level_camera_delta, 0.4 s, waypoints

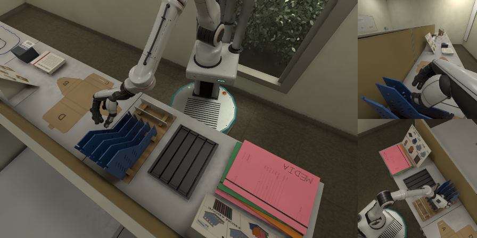R -373 664 381, -35 78 -52, -86 -5 50, 19, tips 21 46 177, 34 87 178, 9 86 178, -14 57 94, -31 55 84. Base. Camera 874, -4 86 50, 100 5 0

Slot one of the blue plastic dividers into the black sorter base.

R497505496492504501499t500500500i500500500m500500500r500500500l500500500
